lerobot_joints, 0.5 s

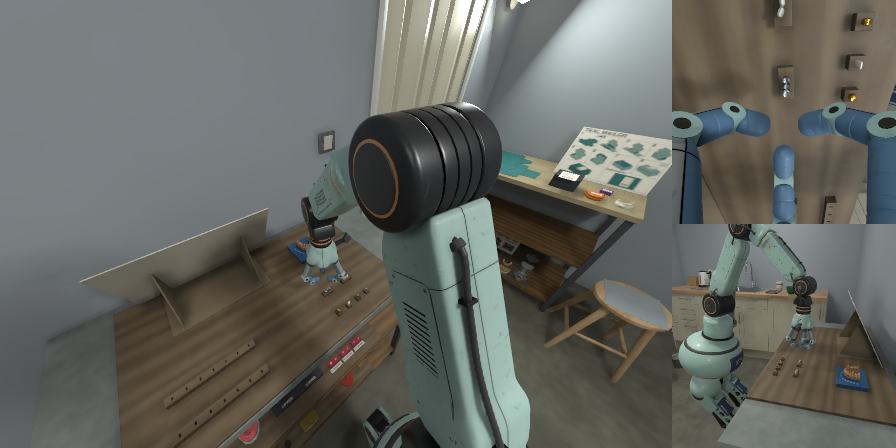R joints 14 13 112 3 46 -163, 405 -100 96, -1 1 -100, -84 55 1, 26, tips 0 -21 133, 18 11 133, -18 10 133. Torso joints 239. Base. Camera 41 154 650, 60 -51 -61, -64 -77 0
{"j1.pos": 13.8, "j2.pos": 13.5, "j3.pos": 111.9, "j4.pos": 3.4, "j5.pos": 46.2, "j6.pos": -162.9, "grip.pos": 18, "thumb_x.pos": 0.0, "thumb_y.pos": -20.9, "thumb_z.pos": 132.9, "index_x.pos": 18.3, "index_y.pos": 10.6, "index_z.pos": 132.9, "middle_x.pos": -18.3, "middle_y.pos": 10.2, "middle_z.pos": 132.8, "t1.pos": 238.9, "forward.pos": 0.0, "left.pos": 0.0, "turn_left.pos": 0.0}

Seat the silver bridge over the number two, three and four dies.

{"j1.pos": 13.5, "j2.pos": 19.1, "j3.pos": 114.3, "j4.pos": 3.9, "j5.pos": 38.0, "j6.pos": -164.4, "grip.pos": 18, "thumb_x.pos": 0.0, "thumb_y.pos": -20.5, "thumb_z.pos": 132.6, "index_x.pos": 18.4, "index_y.pos": 10.0, "index_z.pos": 133.1, "middle_x.pos": -18.5, "middle_y.pos": 10.3, "middle_z.pos": 132.9, "t1.pos": 238.9, "forward.pos": -0.1, "left.pos": 0.1, "turn_left.pos": 0.0}
